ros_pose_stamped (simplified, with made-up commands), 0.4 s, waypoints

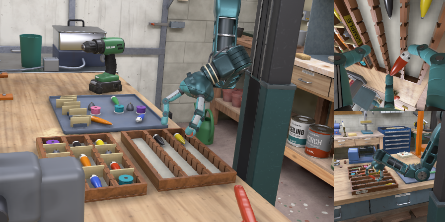R 285 392 91, 37 29 -88, -88 41 -23, 83, tips 0 -49 152, 43 25 153, -44 25 153. Base. Camera 538 1486 490, -18 -94 -30, -98 16 8
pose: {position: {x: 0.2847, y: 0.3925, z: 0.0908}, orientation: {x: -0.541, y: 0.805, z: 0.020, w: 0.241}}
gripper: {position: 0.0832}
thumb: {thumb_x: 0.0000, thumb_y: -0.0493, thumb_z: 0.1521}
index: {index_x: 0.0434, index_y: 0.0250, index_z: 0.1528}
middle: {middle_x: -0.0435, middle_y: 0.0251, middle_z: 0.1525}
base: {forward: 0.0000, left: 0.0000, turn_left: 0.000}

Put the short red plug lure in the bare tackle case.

pose: {position: {x: 0.2563, y: 0.4350, z: 0.0771}, orientation: {x: -0.729, y: 0.652, z: -0.104, w: 0.180}}
gripper: {position: 0.0682}
thumb: {thumb_x: 0.0000, thumb_y: -0.0495, thumb_z: 0.1521}
index: {index_x: 0.0377, index_y: 0.0222, index_z: 0.1525}
middle: {middle_x: -0.0387, middle_y: 0.0222, middle_z: 0.1516}
